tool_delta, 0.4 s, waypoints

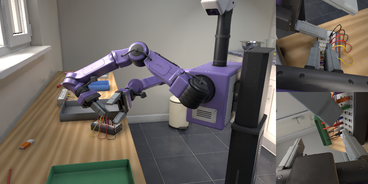R -104 372 931, -42 28 -86, 17 96 23, 89. L -151 391 972, 72 58 -38, -46 -1 -89, 14. Camera 459, 0 29 96, 100 0 0

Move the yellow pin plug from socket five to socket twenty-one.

R502514507497499502505 L525521497500500500500
